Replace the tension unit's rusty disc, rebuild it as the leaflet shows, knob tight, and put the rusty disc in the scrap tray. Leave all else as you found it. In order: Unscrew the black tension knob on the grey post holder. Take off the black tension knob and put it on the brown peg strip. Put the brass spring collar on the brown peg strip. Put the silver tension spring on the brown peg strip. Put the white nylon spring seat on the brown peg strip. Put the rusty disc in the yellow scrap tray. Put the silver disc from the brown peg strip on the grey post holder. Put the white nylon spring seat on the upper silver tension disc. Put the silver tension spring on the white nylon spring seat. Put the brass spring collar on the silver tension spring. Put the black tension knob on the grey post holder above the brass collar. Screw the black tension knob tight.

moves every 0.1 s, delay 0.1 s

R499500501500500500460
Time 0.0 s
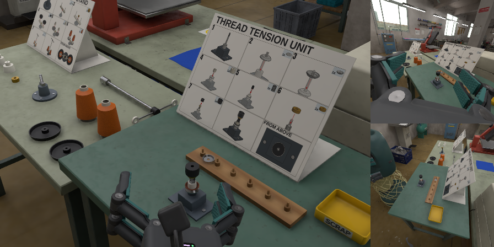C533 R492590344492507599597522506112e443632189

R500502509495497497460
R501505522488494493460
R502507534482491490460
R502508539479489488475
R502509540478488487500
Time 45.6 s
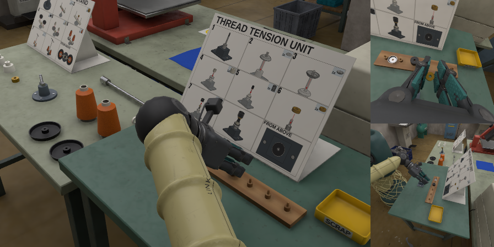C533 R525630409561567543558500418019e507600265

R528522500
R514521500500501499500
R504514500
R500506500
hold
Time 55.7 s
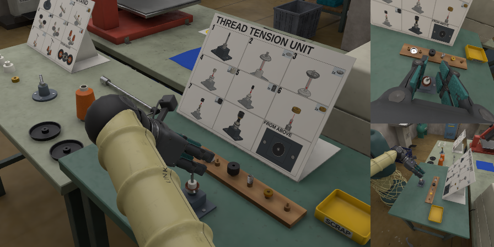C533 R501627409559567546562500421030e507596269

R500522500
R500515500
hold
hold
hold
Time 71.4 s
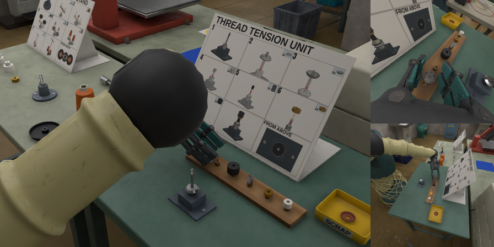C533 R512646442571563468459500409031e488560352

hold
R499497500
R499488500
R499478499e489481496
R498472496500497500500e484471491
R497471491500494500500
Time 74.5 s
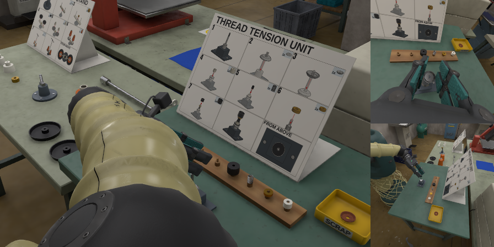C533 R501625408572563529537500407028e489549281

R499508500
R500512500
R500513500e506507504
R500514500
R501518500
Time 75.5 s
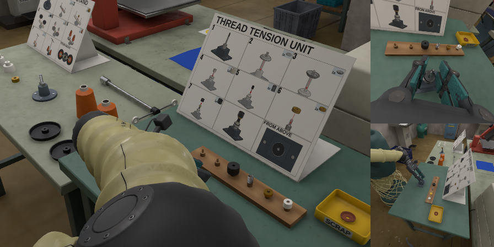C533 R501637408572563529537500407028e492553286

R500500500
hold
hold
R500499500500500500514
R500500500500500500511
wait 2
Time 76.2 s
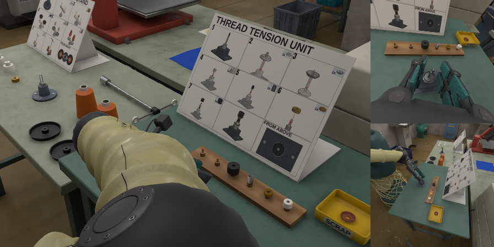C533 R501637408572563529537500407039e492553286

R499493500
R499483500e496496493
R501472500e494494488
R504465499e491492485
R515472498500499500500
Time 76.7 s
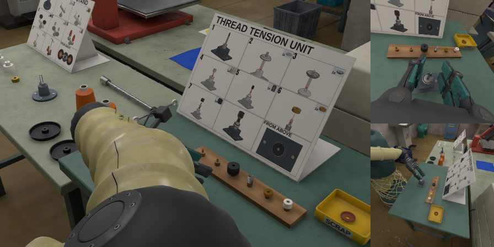C533 R501631408572563529537500407039e491552283

R531490496499497501500
R544506494499496502500e508522476
R548513492500496501500e510527476
R548515492500496501500e509525479
R547515493500496501500e508523482
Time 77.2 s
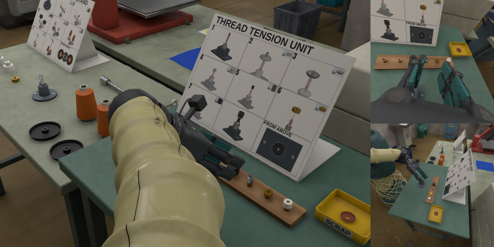C533 R519627405569565532542500409039e492558271

R548516493500496501500e507522485
R547516493500496500500e506521487
R542515494500497500500e506518491
R534516495500497500500e505514494
R522517497500498500500e505512497
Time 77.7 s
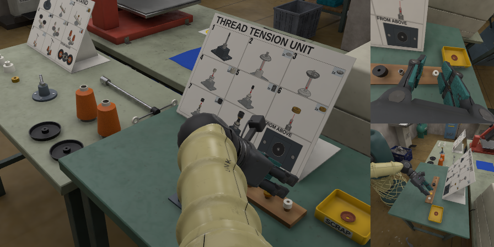C533 R544635402565566536548500412039e495569264

R510517498
R503514500
hold
hold
hold
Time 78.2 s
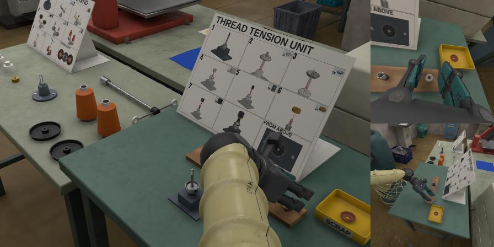C533 R550643401565567537550500413039e497573264

hold
hold
R499500500500500500472
hold
hold
hold
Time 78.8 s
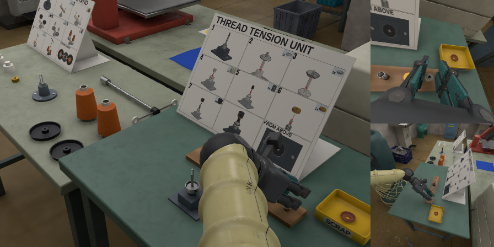C533 R550643401565567537550500413017e497573264

hold
hold
R499493500
R499482501
R491474502500499500500e494490497
R478472505500498500500e494490497
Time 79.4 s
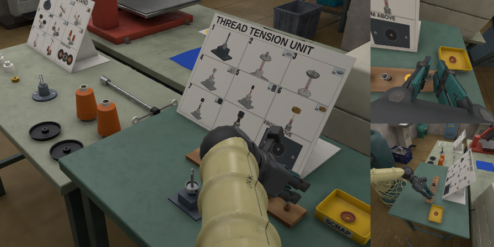C533 R550638401565566538550500413017e496571263

R465474508500497500500e493488499
R456478511499496500500e493486501
R451482511499496500500e493485504
R450482512500495500500e493483505
R450482512500495500500e493483506
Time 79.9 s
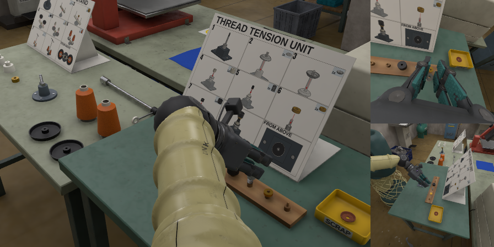C533 R528625405562566541555500417017e493564263

R451483512500496501500e492482508
R456487511500496501500e493484509
R466494508500496500500e496489508
R477503505e499495507
R489511503
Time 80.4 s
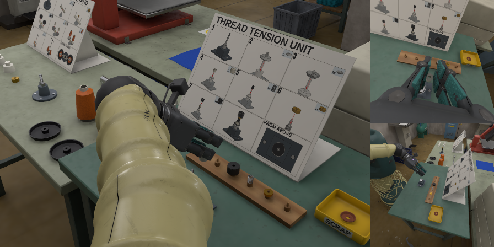C533 R506619410559566546561500421017e489556267

R497511502
R499506501
hold
hold
hold
hold
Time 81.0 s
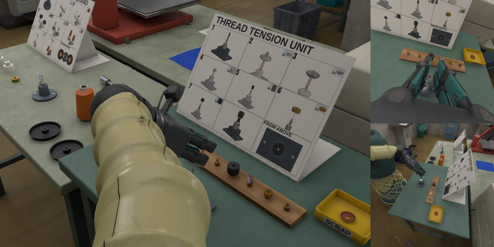C533 R504623411559566546562500421017e490556269

R494500496
R489501493
R492503495
R498505499
R500505500
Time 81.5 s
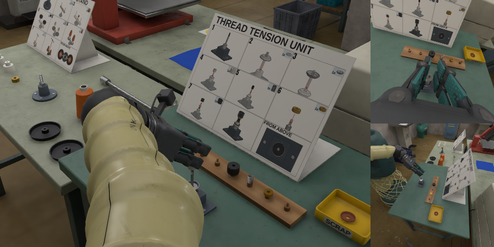C533 R501623409559566546562500421017e489556267

R499505500
R499507500
R500510501e505506502
R500512501
R500514500
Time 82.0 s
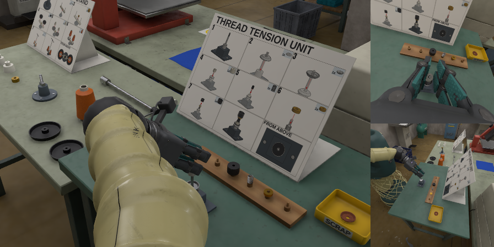C533 R501628409559566546561500421017e490557268

R500515500
R500514500
R500511500
R499508500
hold
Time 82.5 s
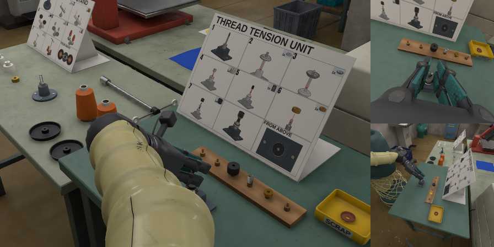C533 R501635409559566546561500421017e492560270

hold
hold
R500500501
hold
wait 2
R499499500500500500514
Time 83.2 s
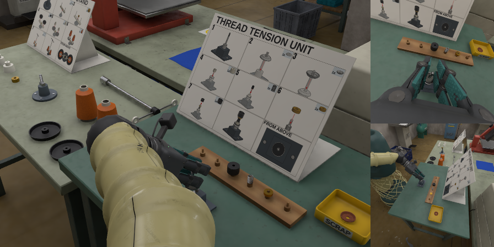C533 R501636409559566546562500421017e493560271

R499500500500500500510
hold
hold
R500494500e500501498
R500483500e497497495
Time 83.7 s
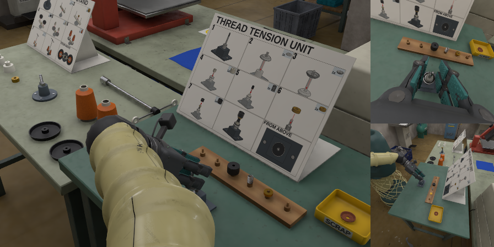C533 R501636409559566546562500421027e493560270

R502474501e493492493
R506469503e492491494
R518477506
R532498510
R542514514e509509511
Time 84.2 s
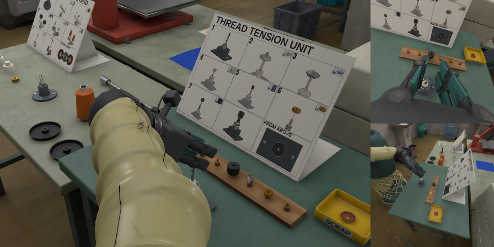C533 R505624410559566546562500421027e490557268

R544519515e512513514
R542518514500501500500e512512514
R539518513e511511515
R531520510
R520522507
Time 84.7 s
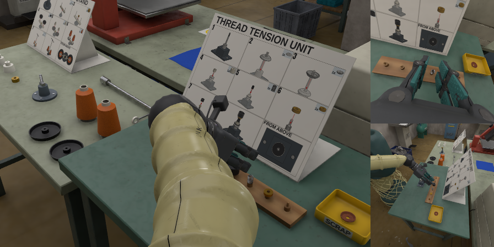C533 R527633418559567545561501421027e496562275

R510521504
R503519501
R500513500
R499506500
hold
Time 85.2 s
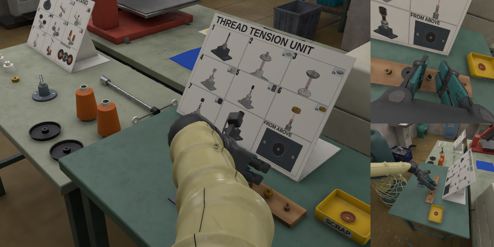C533 R533643419559567545561500421027e498566279

hold
hold
hold
R500500500500500500482
hold
hold
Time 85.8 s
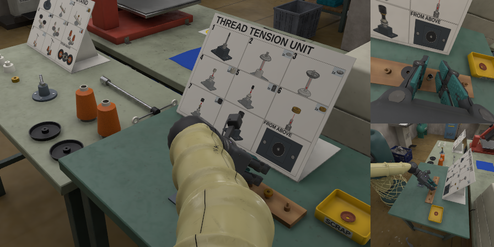C533 R533643419559567546561501421022e499566279

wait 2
R499499501500500500496
R499493500e500502498
R499483500
R493475498
R483470496500499500500
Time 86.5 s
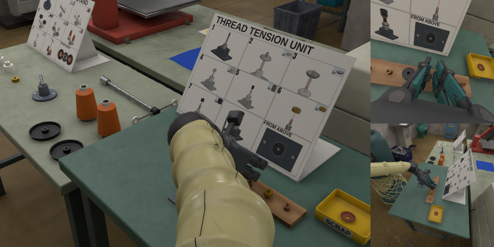C533 R533640419559567546561501421013e498566278

R471470493e489487487
R462473490500498500500e489489485
R457476489e489489485
R456477489499498500500e488487487
R461483491499498500500e490490490
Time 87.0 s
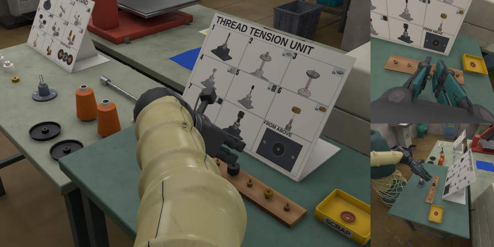C533 R517625415558566548563501422013e492559270

R470491493499498500500e494494493
R480501495
R490509498
R497511500
hold
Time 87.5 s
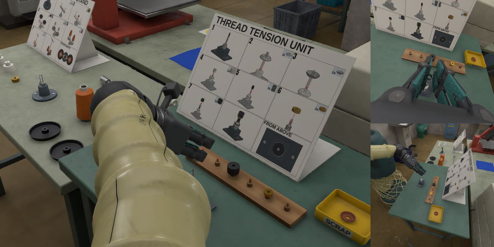C533 R503622411557567548565500424013e489556268

hold
hold
hold
hold
R496501496
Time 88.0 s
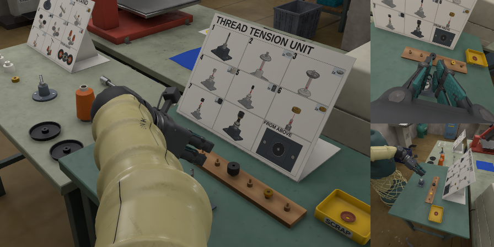C533 R503623411557567548565500424013e490557268

R493502492
R495503493
R498504497
R499505501
R499505501
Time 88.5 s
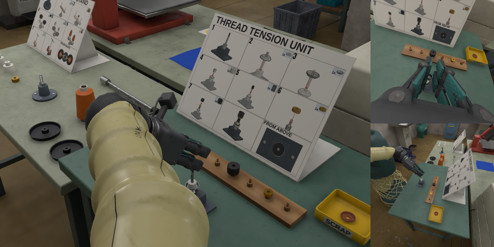C533 R501625409557567548565500424013e489557266

R500508500
R500511500
R500513500e505507502
R499513500e506509502
R500511500e504506502
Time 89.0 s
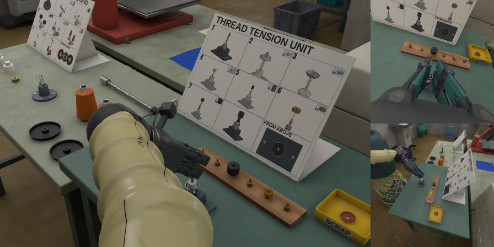C533 R501630409557567548565500424013e491559267

R500508501
R499504501
hold
hold
R500500500
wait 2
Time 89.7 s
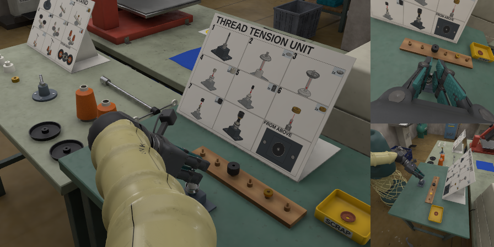C533 R501633409557567548565500424013e492561268

R500500500500500500519
hold
hold
hold
R499493500
R499482500
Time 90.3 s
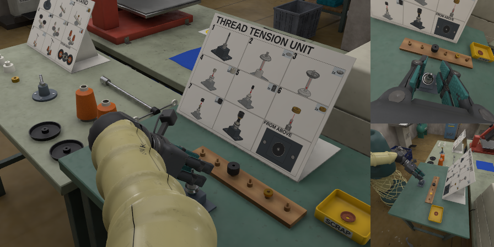C533 R501633409557567548565500424032e492561268

R506476500
R518478501500501500500
R531490501500503500500e502505496
R542506502500504500500
R548517502500504500500
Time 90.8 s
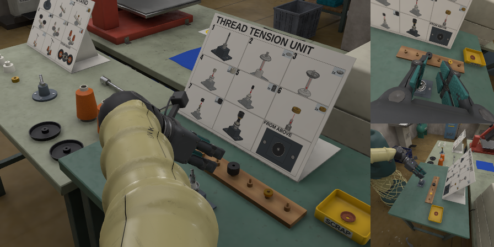C533 R509624409558567547563500423032e490559265

R549519502501504500500
R547518501501504499500e510514506
R546519500500504499500e510514507
R537520501500504500500e509512508
R524522501
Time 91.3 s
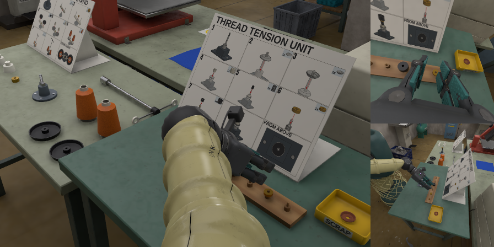C533 R535634410561567543557500418032e495566268

R512522501
R504519500
R500514500
hold
hold
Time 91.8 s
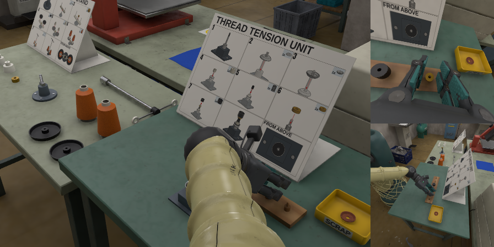C533 R542645410562567541556500417032e498570271

hold
hold
R500500500
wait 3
R499499501500500500482
hold
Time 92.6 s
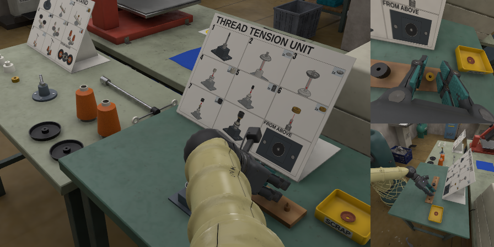C533 R542646410562567542556500417032e498570271

R500500500
R500500500
hold
hold
R500494500
R500484500e498497497
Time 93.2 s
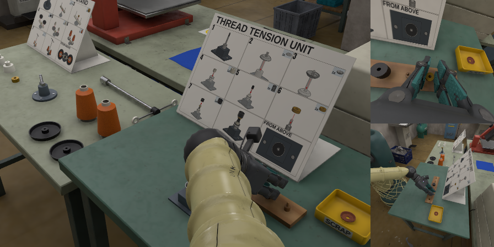C533 R542645410562567542556500417019e498570271

R496475500e496495495
R489471500
R477472500500499500500
R464476501500497499500
R457479501500497499500
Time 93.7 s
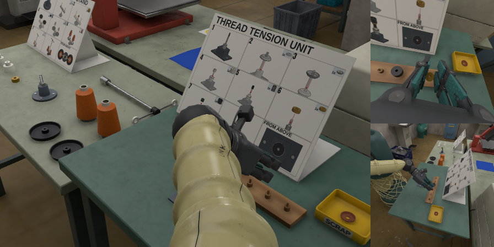C533 R535632410561567543557501418019e495565269

R454480502500497500500e492488496
R454481502499496501500e492489497
R456482502499496501500e491487499
R462486502500497500500e493488500
R470495502500498500500
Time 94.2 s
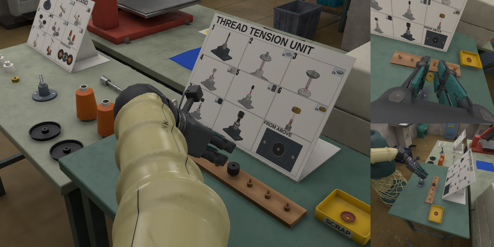C533 R511621410559566546562500421019e490559266

R481504501
R492511501
R497511500
R499505500500499500500
hold
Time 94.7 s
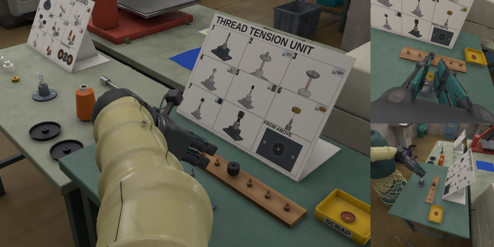C533 R504625411558566547563500422019e490556268

hold
hold
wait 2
R494501498
R489502495
R492502496
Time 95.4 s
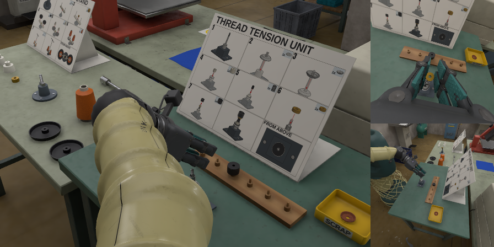C533 R503625410558566548563500423019e490557268

R497504498
R500505500
R500505501e503504501
R500504501e503504501
R500505500e502503501
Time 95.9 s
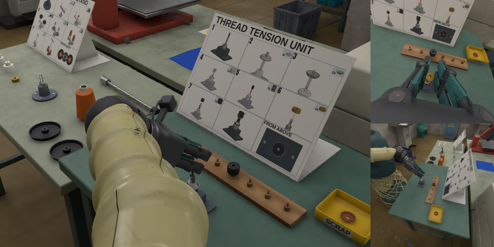C533 R501627409558566548563500423019e490557267

R499506500e502502501
R500508501e503503502
R500507501
R500505500
R500503500
